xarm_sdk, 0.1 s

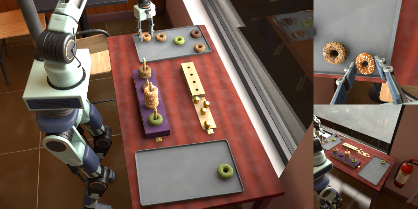R 339 495 28, 0 -1 -100, -86 -51 1, 51. Base. Camera 359 -908 1113, 2 64 -76, 100 -4 -1
arm.set_servo_cartesian([339.0, 495.1, 27.9, 179.6, -0.2, -59.3])
arm.set_gripper_position(313)
base.move(0.0, 0.0, 0.0)

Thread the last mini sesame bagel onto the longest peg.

arm.set_servo_cartesian([339.0, 495.1, 36.9, 179.7, -0.2, -59.3])
arm.set_gripper_position(309)
base.move(0.0, -0.2, 0.0)
